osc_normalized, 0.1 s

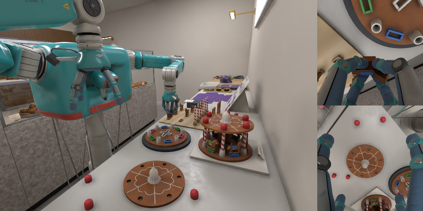R 335 -246 1136, 0 -1 -100, 0 100 -1, 126, tips 0 -73 123, 72 0 123, 0 72 123, -72 0 123. L 339 224 957, -11 18 -98, 1 -98 -18, 11, tips 0 14 123, 13 0 123, 0 -11 123, -11 0 123. Base. Camera 671 -537 1224, -45 85 -27, 89 45 -5

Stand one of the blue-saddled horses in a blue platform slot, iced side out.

[0.000, 0.000, 0.000, 0.000, 0.000, 0.000, -1.00, 0.000, 0.000, 0.000, 0.000, 0.000, 0.000, 0.000, 0.000, 0.000, 0.000, 0.000, 0.000, -0.018, -0.099, -0.003, 0.015, 0.043, -0.136, 1.00, 0.000, 0.000, 0.000, 0.000, 0.000, 0.000, 0.000, 0.000, 0.000, 0.000, 0.000, 0.000, 0.000, 0.000, 0.000]
